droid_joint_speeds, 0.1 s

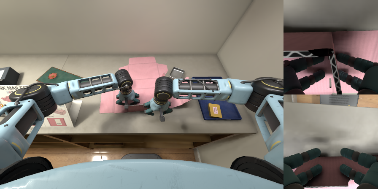R joints 69 36 -96 115 66 -81 -12, 366 -80 38, 1 1 -100, -7 100 1, 34, tips 19 -25 109, 19 25 109, -19 25 110, -19 -25 110. L joints 61 28 -87 92 -117 80 159, 442 78 -3, 0 0 -100, -6 100 0, 20, tips 19 18 110, 19 -19 110, -19 -18 109, -19 18 109. Torso joints 768. Base. Head 0 58. Camera 123 -1 604, 53 0 -85, 0 -100 0

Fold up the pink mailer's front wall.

[0.00, 0.00, 0.00, -0.01, 0.00, 0.00, -0.01, 0.70, 0.000, 0.000, 0.000, 0.000, 0.000, 0.000, 0.000, 0.000, 0.000, 0.000, 0.000, 0.000, -0.07, 0.05, -0.05, 0.19, -0.09, 0.00, 0.16, 0.80, 0.000, 0.000, 0.000, 0.000, 0.000, 0.000, 0.000, 0.000, 0.000, 0.000, 0.000, 0.000, 0.001, 0.000, 0.000, 0.00, 0.00, 0.00]
